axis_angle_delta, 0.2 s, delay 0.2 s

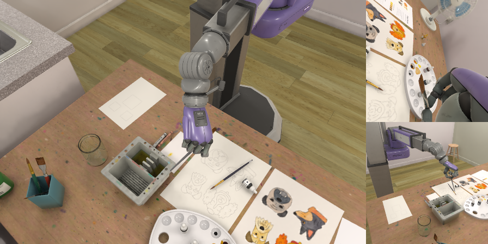R 277 -657 171, -12 -26 -96, 91 -43 0, 0, tips 17 38 104, 20 55 103, 7 33 70, -8 29 64, -17 31 56. Camera 537 -928 828, -43 39 -81, 69 72 -3

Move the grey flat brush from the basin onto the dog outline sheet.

position: 1.1 1.2 -4.6; rotation: -0.70 0.23 0.67 18.0; gripper: 0.0; thumb: 0.0 0.4 -0.3; index: 0.1 -0.5 -0.3; middle: 0.0 0.0 0.1; ring: 0.0 0.0 -0.1; little: 0.1 0.0 0.1
